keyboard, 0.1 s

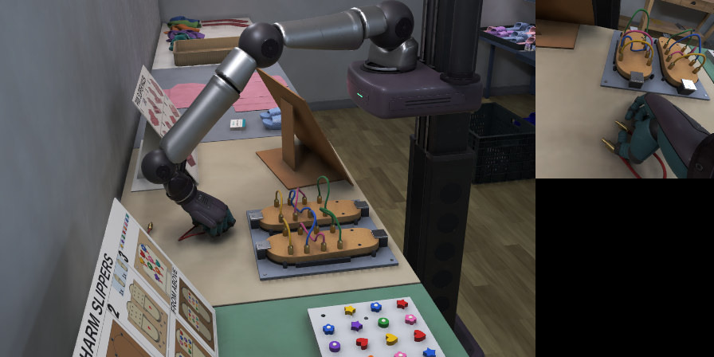R -167 688 1219, -10 91 40, 97 18 -17, 12, tips 17 28 107, 17 66 108, 7 44 74, -10 40 66, -21 39 59. Base. Camera 689, -2 42 91, 100 4 0

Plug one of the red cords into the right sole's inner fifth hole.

> f1
